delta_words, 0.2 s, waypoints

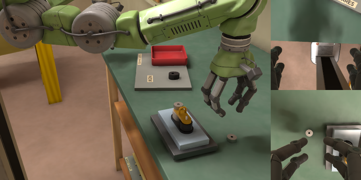R 207 383 575, 2 100 0, -96 2 -28, 30, tips 18 -23 146, 18 22 147, -18 25 147, -18 -24 147. L -142 396 1088, 0 100 0, 30 0 -95, 126, tips 18 74 147, 18 -74 147, -18 -74 147, -18 74 147. Base. Camera 491, -2 50 87, 100 3 0

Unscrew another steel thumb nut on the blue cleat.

R left 43 up 9 away 25 tipleft 1 open 1t500500500i500500500m500499500r500501499 L right 0 B500500500
